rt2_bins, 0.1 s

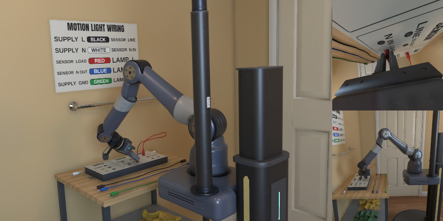R 554 -20 56, 1 -72 -69, 100 1 0, 13. Base. Camera -751 886 516, 75 -64 -15, -65 -76 -4

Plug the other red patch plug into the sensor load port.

0 128 128 128 129 128 128 198 128 128 128
